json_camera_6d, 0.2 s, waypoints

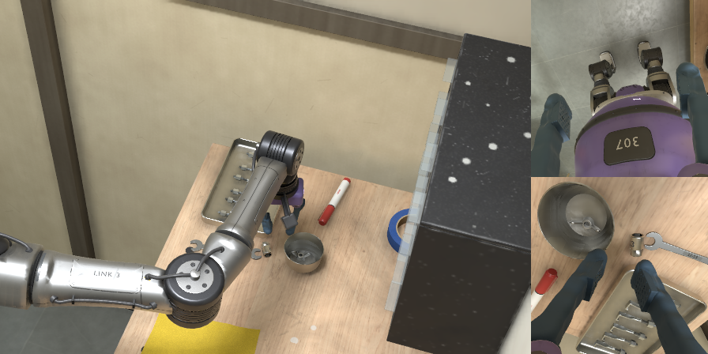R 27 94 1732, 0 66 75, -100 -5 4, 26. L -565 -109 1650, -4 65 76, 96 24 -15, 100. Camera 2342, 4 -65 -76
{"right": {"position": [0.027, 0.094, 1.732], "rotation": [-0.060, 0.753, -0.655, -0.998, -0.046, 0.038], "gripper": 0.026}, "left": {"position": [-0.565, -0.109, 1.650], "rotation": [0.284, -0.718, 0.636, 0.958, 0.242, -0.154], "gripper": 0.100}}

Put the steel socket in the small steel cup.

{"right": {"position": [0.018, 0.096, 1.737], "rotation": [0.030, 0.756, -0.654, -0.999, 0.008, -0.037], "gripper": 0.026}, "left": {"position": [-0.565, -0.109, 1.650], "rotation": [0.284, -0.718, 0.636, 0.958, 0.242, -0.155], "gripper": 0.100}}
